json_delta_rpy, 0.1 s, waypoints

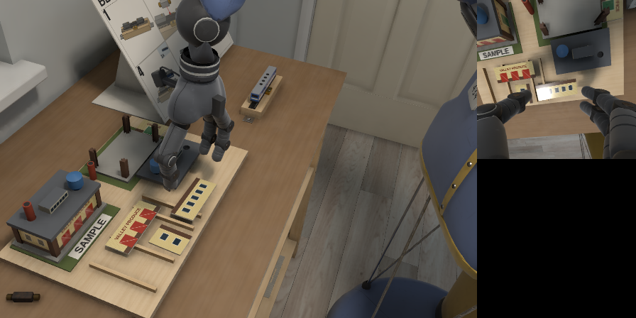R 644 61 102, 6 6 -100, -52 -85 -8, 90, tips 0 -57 177, 15 55 178, -15 56 178. Camera 562 670 667, 0 -74 -67, -100 -6 6

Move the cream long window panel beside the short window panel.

{"arm": {"position": {"x": -5.8, "y": 4.2, "z": -8.2}, "rotation": {"roll": 1.1, "pitch": 0.1, "yaw": 12.0}, "thumb": {"thumb_x": 0.0, "thumb_y": -0.3, "thumb_z": 0.0}, "index": {"index_x": 0.0, "index_y": 0.4, "index_z": 0.0}, "middle": {"middle_x": 0.0, "middle_y": -0.4, "middle_z": -0.2}}}
